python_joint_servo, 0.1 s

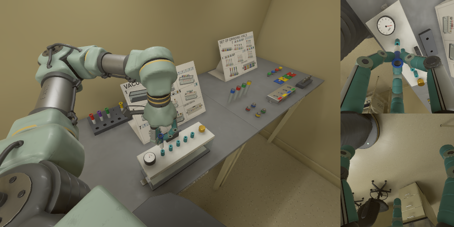R joints 163 67 -128 102 -122 152 -129, 333 -430 441, 0 0 -100, 14 -99 0, 142, tips 0 -84 145, 73 42 146, -72 42 146. L joints 98 60 -84 138 -117 117 111, 331 251 221, 0 0 -100, 32 95 0, 8, tips 0 13 145, 11 -6 145, -9 -5 145. Torso joints 420. Base. Head 35 42. Camera 92 48 611, 60 43 -68, 58 -82 0
right.servo_j([2.840, 1.161, -2.236, 1.779, -2.134, 2.653, -2.249])
right.gripper.move(0.142)
right.move_thumb(0.000, -0.084, 0.145)
right.move_index(0.073, 0.042, 0.146)
right.move_middle(-0.072, 0.042, 0.146)
left.servo_j([1.709, 1.045, -1.471, 2.416, -2.048, 2.046, 1.941])
left.gripper.move(0.008)
left.move_thumb(0.000, 0.013, 0.145)
left.move_index(0.011, -0.006, 0.145)
left.move_middle(-0.009, -0.005, 0.145)
torso.move(0.420)
base.move(0.000, 0.000, 0.000)
head.move(0.615, 0.740)

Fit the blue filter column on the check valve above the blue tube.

right.move_index(0.073, 0.042, 0.145)
right.move_middle(-0.072, 0.041, 0.146)
left.servo_j([1.710, 1.045, -1.472, 2.415, -2.049, 2.046, 1.939])
left.gripper.move(0.009)
left.move_thumb(0.001, -0.008, 0.132)
left.move_index(-0.011, 0.013, 0.126)
left.move_middle(0.010, 0.007, 0.131)
head.move(0.616, 0.740)
